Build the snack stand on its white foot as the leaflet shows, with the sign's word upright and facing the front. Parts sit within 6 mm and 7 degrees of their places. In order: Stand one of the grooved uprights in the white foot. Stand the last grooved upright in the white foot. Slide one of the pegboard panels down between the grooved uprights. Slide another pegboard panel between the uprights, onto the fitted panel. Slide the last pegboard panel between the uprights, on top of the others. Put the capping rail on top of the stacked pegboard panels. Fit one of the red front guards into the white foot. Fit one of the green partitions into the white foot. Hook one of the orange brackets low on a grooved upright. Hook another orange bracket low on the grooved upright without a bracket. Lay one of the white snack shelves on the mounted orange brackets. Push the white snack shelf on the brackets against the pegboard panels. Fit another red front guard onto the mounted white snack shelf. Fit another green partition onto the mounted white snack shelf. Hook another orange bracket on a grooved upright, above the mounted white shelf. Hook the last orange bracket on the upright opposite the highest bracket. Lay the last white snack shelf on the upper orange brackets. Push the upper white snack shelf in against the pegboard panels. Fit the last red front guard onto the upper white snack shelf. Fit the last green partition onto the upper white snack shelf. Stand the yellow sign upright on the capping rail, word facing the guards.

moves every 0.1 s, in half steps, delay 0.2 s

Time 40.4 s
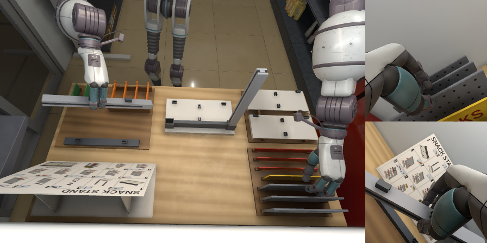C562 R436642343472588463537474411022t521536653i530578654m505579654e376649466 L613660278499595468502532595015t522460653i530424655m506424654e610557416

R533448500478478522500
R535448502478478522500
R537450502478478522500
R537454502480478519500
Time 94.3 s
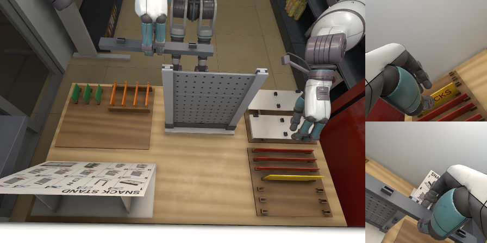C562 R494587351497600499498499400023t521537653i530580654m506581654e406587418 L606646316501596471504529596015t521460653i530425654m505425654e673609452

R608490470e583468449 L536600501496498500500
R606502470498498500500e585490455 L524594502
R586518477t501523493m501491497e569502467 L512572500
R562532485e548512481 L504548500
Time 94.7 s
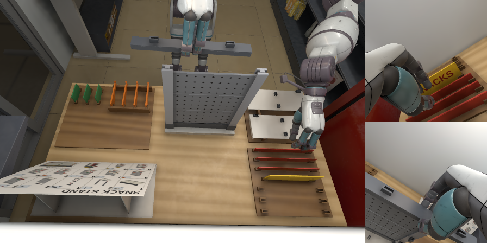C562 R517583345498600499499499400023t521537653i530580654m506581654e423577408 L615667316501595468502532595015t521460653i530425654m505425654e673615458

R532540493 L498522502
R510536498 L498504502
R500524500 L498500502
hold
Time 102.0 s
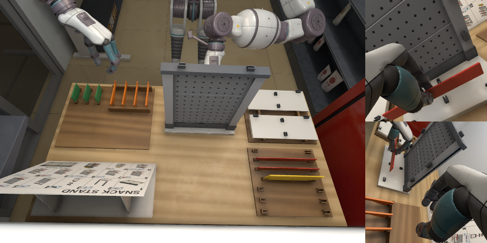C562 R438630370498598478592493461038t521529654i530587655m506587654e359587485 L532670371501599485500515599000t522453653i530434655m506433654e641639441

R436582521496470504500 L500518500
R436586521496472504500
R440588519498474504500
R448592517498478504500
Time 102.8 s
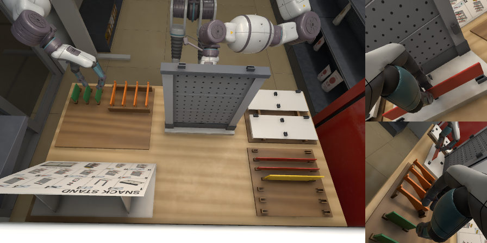C562 R415668377503596474600496498038t521529654i530587655m506587654e358592492 L531675371500599484500516599000t522453653i530434655m506433654e640640442

R500516502
hold
R500500500
Lt503482494
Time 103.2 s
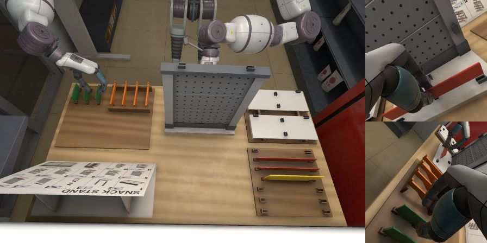C562 R414672377503596474600497500038t521529654i530587655m506587654e359593491 L531675371500599484500516599000t522453653i530434655m506433654e640640442

Rt501505500i500496500m500497500 L500502500
Rt501507500i500493500m500493500 L500506500498498500500
Rm500490500 L500510500
Rt500505500i500494500m500495500 L498512500498498498500
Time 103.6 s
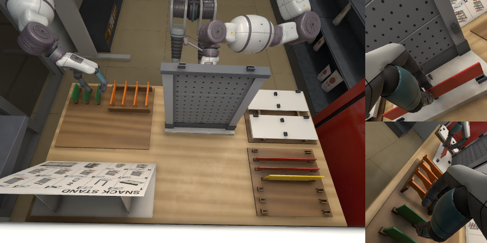C562 R414673377503596474600497500031t521533654i530583655m506584655e359594491 L531676371500599484500516599000t522453653i530434655m506433654e640641442

Rt500505500i500495500m500495500 L498510500498498498500
Rt500501500i500499500m500499500 L500510500
Rt500506498i500496498m500497499 L500510500
Rt500502500i500499500m500499500 L500510500
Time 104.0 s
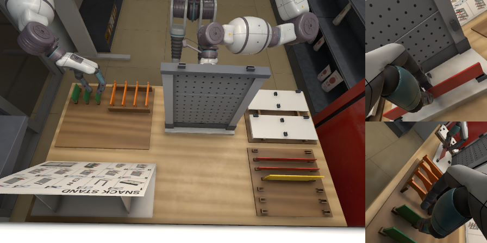C562 R414673377503596474600497500019t522538654i529577655m506577655e359594491 L531678371502598483499517598000t522453653i530434655m506433654e639642443

Rt500504499i500497500m500499500 L500510500
Rt500507498i500495499m500498499 L500510500
Rt499499500i501500500m499500500 L500512500
Ri500502500 L500510500
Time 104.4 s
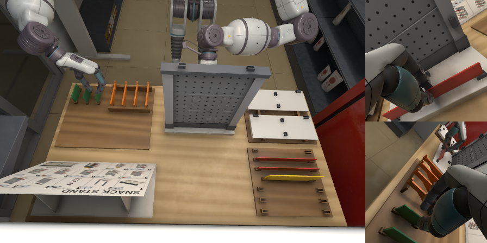C562 R414672377503596474600497500009t522544652i529572654m506575654e359593491 L531680371502598483499517598000t522453653i530434655m506433654e639643443

Rm500501501 L500506500
Rt500498501
L500502500
hold
Lt503483494
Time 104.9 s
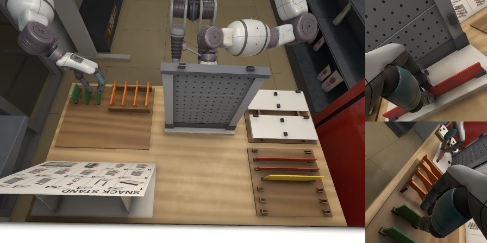C562 R414673377503597474600497500015t521540653i530576654m506576655e359594491 L531681371501598483499517598000t522453653i530434655m506433654e639643444

Lt502492498i500506498m500503499
Lt500501500i500499500m500499500
L500500500
Lm500499500
L500498498t500501500i500499500m500499500
L500496498i500499500m500498500
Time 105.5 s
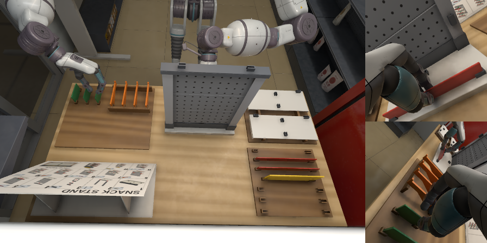C562 R414673377503597474600497500015t521540653i530576654m506576655e359594491 L531681371501598483499517598002t522454653i530432655m506431654e639643444

L500486500t500505500i500494500m500495500
L500472500t500509500i500489500m500491500
L502458500t500511500i500487500m500489500e504484484
L504450502t500512500i500488499m500489500e506480482
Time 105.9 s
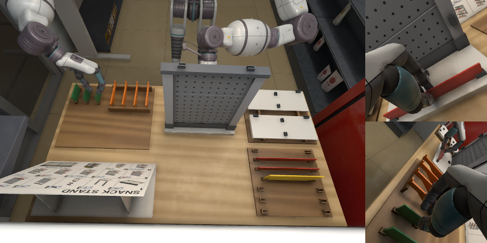C562 R414672377503597474600497500015t521540653i530576654m506576655e359593491 L531679371501598483499517598009t521457653i530429655m506428654e639643443

L522444502t500512500i500489499m500489500e520474490
L548436501502500500500t500512500i500489500m500489500e540464501
L570436503504500500500t500512500i500489500m500489500e560456513
L584444507504500500500t500511500i500489500m500489500e572450525
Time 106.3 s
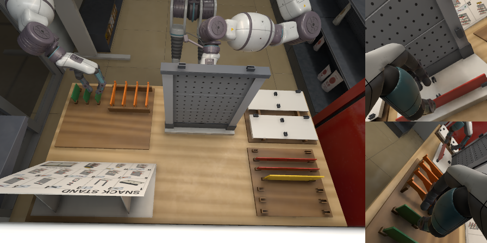C562 R414673377503596474600497500015t521540653i530576654m506576655e359593491 L534668371501598483499518598038t521472653i530414654m506414654e644637441

L594456507506500500500t500511500i500489500m500489500e583446537
L600464504506502500500t500511500i500489500m500489500e585444545
L602472504506502500500t500512500i500489500m500489500e585442555
L602482506506502500500t500512500i500489500m500489500e581440561
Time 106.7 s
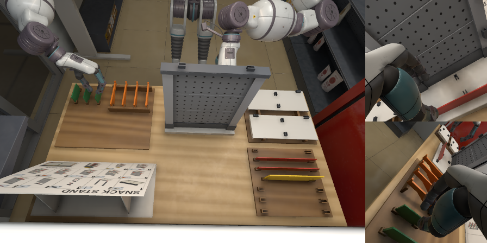C562 R415672377503596474600497500015t521540653i530576654m506576655e359593491 L553656372501599486499514599066t521485653i530400654m506400654e661625449

L604488504506500500500t500512500i500489500m500489500e577436567
L606498506508500500500t500511500i500489500m500489500
L606504504508500500500t500511500i500491500m500489500
R500500500 L604514504506502500500t500510499i500489500m500489500
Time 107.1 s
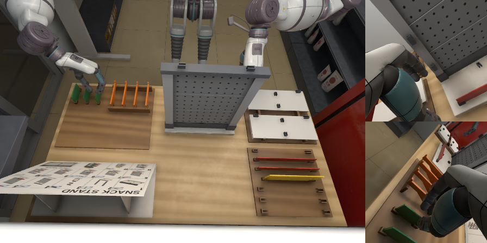C562 R414672377503596474600497500015t521540653i530576654m506576655e359593491 L578653374501600491500509600098t521502653i530384655m506384654e678612463

L602524504506502500500t501508499i499494500m500491500
L602528504506500500500t501503499i500496499
L598538506506500500500t500501500i500499500
L592548505504500502500
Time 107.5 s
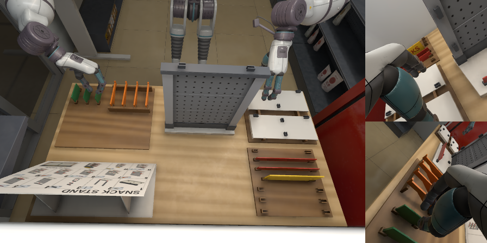C562 R414672377503596474600497500015t521540653i530576654m506576655e359593491 L598656375501600495501505600118t521512652i530374655m506373655e689600479

L580556503504500502500
L566564503e512474528
L544562503
L522550502
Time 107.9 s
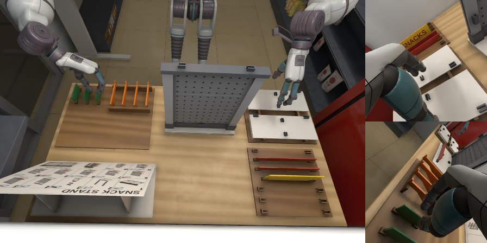C562 R415672377503596474600497500015t521540653i530576654m506576655e359593491 L617667377501600498501501600119t521512652i530372654m506372654e693592488

L506532502
hold
L498502500
hold
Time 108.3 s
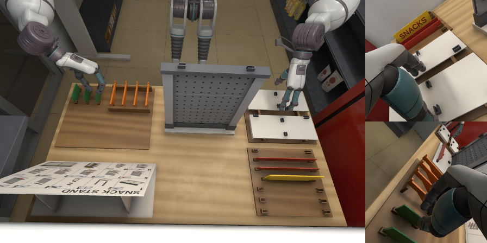C562 R415672377503596474600497500015t521540653i530576654m506576655e359593491 L622676377501600498501502600119t521512652i530372654m506372654e694593489

hold
R500510502
R502526504498502500500
R502536504
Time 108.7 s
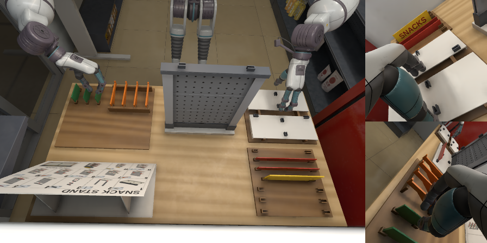C562 R414672377503596474600497500015t521540653i530576654m506576655e359594491 L621676377501600498501502600119t521512652i530372654m506372654e693593489

R502536502
R500526502
hold
hold
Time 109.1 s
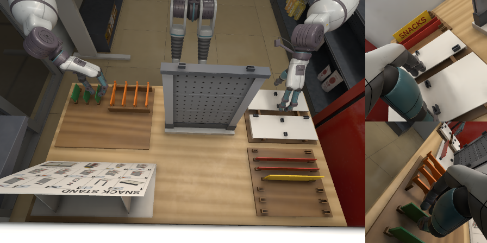C562 R415680378503596473600497499015t521540653i529576654m506576655e360596491 L621676377501600498501502600119t521512652i530372654m506372654e693593489

R500500500
Rt500501500i500501501m500499500
Rt500505500i500498501m500496500
Rt500506500i500496500m500495500
Rt500506500i500493500m500494500
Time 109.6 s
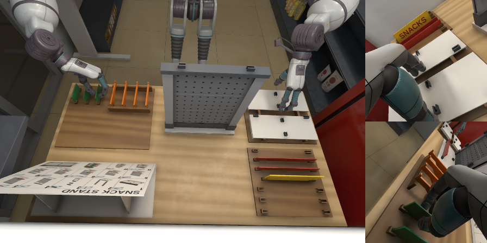C562 R415680378502596473600497499014t521541653i529576655m506575655e360596491 L621676377501600498501502600119t521512652i530372654m506372654e693593489

Rt500505500i500493500m500494500
Rt500505500i500494500m500494500
Rt500501499m500498499
Rt501507497i500495498m500498498
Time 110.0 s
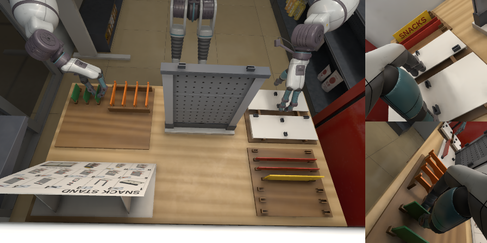C562 R415680378502596473600497499001t521547654i530569655m506568655e360596491 L621676377501600498501502600119t521512652i530372654m506372654e693593489

Rt501514495i500492496m500497497
Rt502518494i500490496m500495498
hold
R500488500t502515495
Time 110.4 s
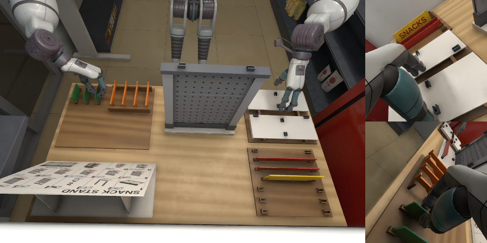C562 R415680378502596473600497499000t521548653i530567654m506568654e360596491 L621676377501600498501502600119t521512652i530372654m506372654e693593489

R500470500i499490496
R506450498m501495497
R516440498
R540436493
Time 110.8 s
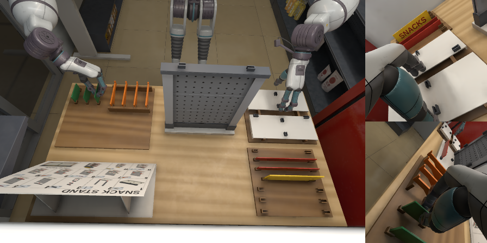C562 R415676378502596473600497499000t521548653i530567655m506568655e359594492 L621676377501600498501502600119t521512652i530372654m506372654e693593489

R568440489
R590448485
R600458482502500498500e515518456
R606466480e519522448
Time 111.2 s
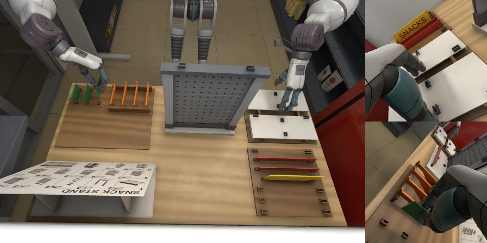C562 R426663376502596473600497499000t521548653i529567655m506568654e360594488 L621676377501600498501502600119t521512652i530372654m506372654e693593489

R608472480e525528444
R610480482500498498500e531534441
R610482482e535534437
R610488484
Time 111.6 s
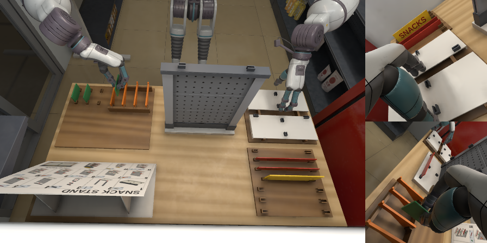C562 R452655371503597474600497500000t521548653i529567655m506568654e365600476 L621676377501600498501502600119t521512652i530372654m506372654e693593489

R610492484
R612494482500500498500
R612500482
R610506480e557530429
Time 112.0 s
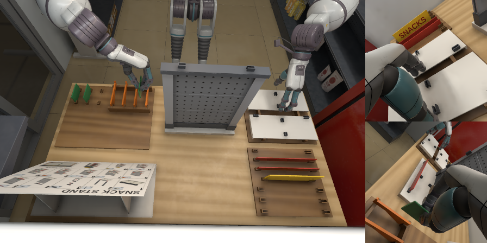C562 R473654368504597474600496500000t521548653i529567655m506568654e374608462 L621676377501600498501502600119t521512652i530372654m506372654e693593489

R608512480
R608514478500500498500
R610518478
R608524478
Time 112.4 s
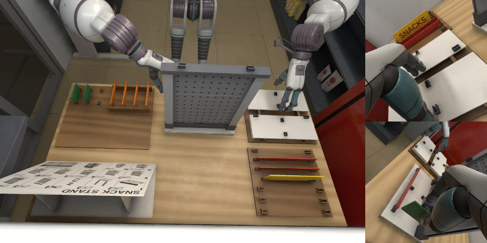C562 R496656364504597475600496500000t521548653i529567655m506568654e388615447 L621676377501600498501502600119t521512652i530372654m506372654e693593489

R606532480
R592540485
R574546489e556526471
R546548491
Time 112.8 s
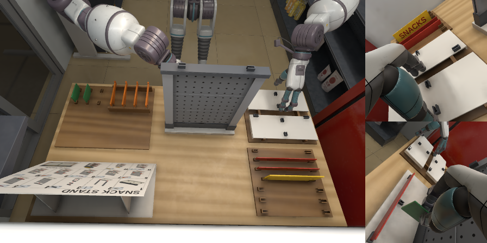C562 R520661359504597476600496500000t521548653i529567655m506568654e404623435 L621676377501600498501502600119t521512652i530372654m506372654e693593489

R520544496
R504534500
hold
hold
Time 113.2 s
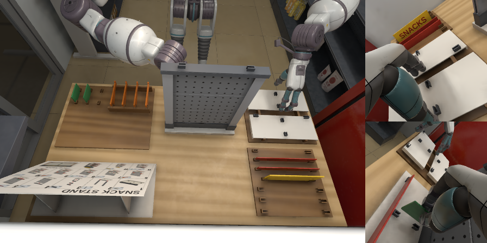C562 R528672357504597475600496500000t521548653i529567655m506568654e410627433 L621676377501600498501502600119t521512652i530372654m506372654e693593489

hold
hold
R500504500
R500508498
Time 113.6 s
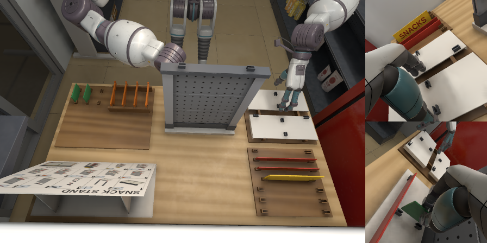C562 R528672358505597475600495500000t521548653i529567655m506568654e410627434 L621676377501600498501502600119t521512652i530372654m506372654e693593489

R500512498
R500510498498500500500
R500510500
R500510500
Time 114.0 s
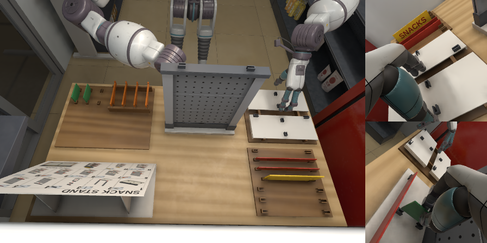C562 R528674357505597475600495500000t521548653i529567655m506568654e410628434 L621676377501600498501502600119t521512652i530372654m506372654e693593489

R500510500
R500510500
R498510500
R498510500
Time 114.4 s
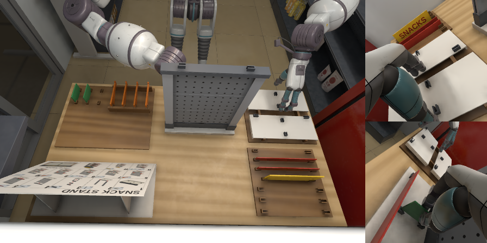C562 R528676357505596474600495500000t521548653i529567655m506568654e410629435 L621676377501600498501502600119t521512652i530372654m506372654e693593489

R500510500
R500508500
hold
hold
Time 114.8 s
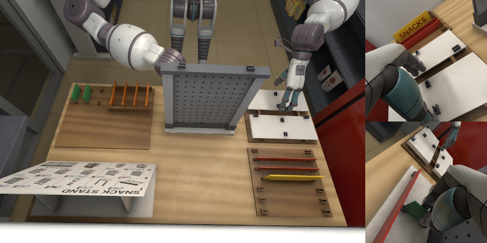C562 R528678357505596474600495500000t521548653i529567655m506568654e410629435 L621676377501600498501502600119t521512652i530372654m506372654e693593489

Rt501513496i500492497m500496499
R500500498t501505499i500496499m500498500
Rt500499500i500501500m500500499
R500498500m500501500
R500498500t500499500
R500494498i500501500m500501500
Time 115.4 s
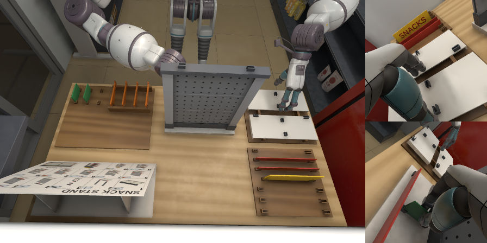C562 R528678357504596474600495500002t521547653i530569655m506569654e410629435 L621676377501600498501502600119t521512652i530372654m506372654e693593489

R500480500t500498500i500502500m500503500
R500464500t500494500i500507500m500506500
R498452500t500493500i500507500m500506500
R492446502t500495500
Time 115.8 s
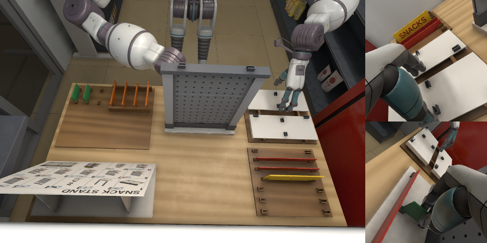C562 R528674357505596474600495500007t521544653i530572655m506572654e410628434 L621676377501600498501502600119t521512652i530372654m506372654e693593489

R470438506500500502500
R446432511498500502500
R422440517e434458531
R406454523498500500500e425460545
